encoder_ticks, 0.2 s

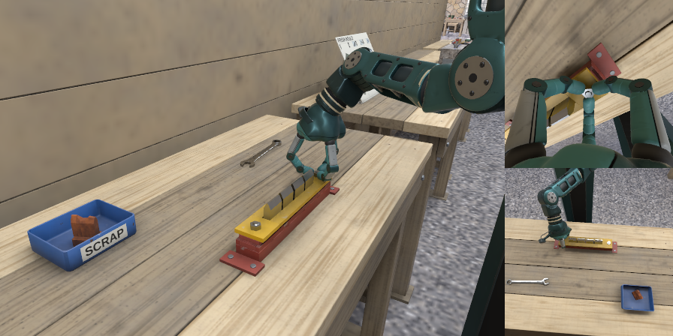R joints 59 -12 103 34 -69 119, 268 -198 46, 0 0 -100, -100 7 0, 14, tips 0 -15 136, 13 7 136, -14 8 136. Torso joints 815. Base. Camera 301 563 389, 13 -91 -40, -99 -15 1
2715,1914,3216,2437,1261,3402,14,0,-15,136,13,7,136,-14,8,136,815,0,0,2048

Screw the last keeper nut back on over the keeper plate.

2655,1877,3246,2292,1415,3702,10,0,-14,135,11,6,135,-12,7,135,815,0,0,2048
